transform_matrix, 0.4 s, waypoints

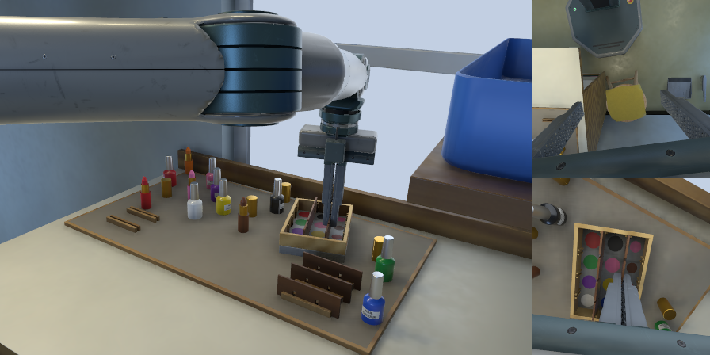R 630 -628 52, 0 0 -100, 14 -99 0, 2. L 354 72 325, 0 0 -100, 0 100 0, 128. Base. Camera -109 -792 419, 87 34 -36, 38 -92 3
right matrix: 0.990 0.140 0.005 0.630 0.140 -0.990 0.002 -0.628 0.005 -0.002 -1.000 0.052; gripper: 0.002
left matrix: -1.000 -0.001 -0.003 0.354 -0.001 1.000 0.001 0.072 0.003 0.001 -1.000 0.325; gripper: 0.128
base: 0.000 0.000 0.000

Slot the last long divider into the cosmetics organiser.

right matrix: 0.990 0.141 0.012 0.631 0.141 -0.990 0.002 -0.628 0.012 0.000 -1.000 0.051; gripper: 0.017
left matrix: -1.000 -0.001 -0.002 0.355 -0.001 1.000 0.001 0.072 0.002 0.001 -1.000 0.325
